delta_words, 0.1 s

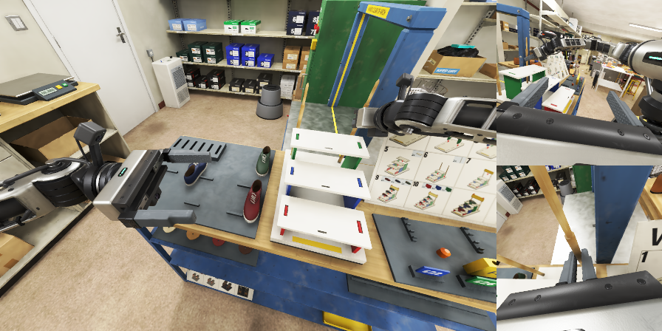R 341 282 486, 6 57 82, 100 0 -8, 10. L -82 213 183, 100 -3 -3, -3 0 -100, 110. Base. Camera 1340, 0 69 72, 100 0 0

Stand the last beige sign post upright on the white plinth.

R right 1 down 4 close 10 L right 0 B500500500
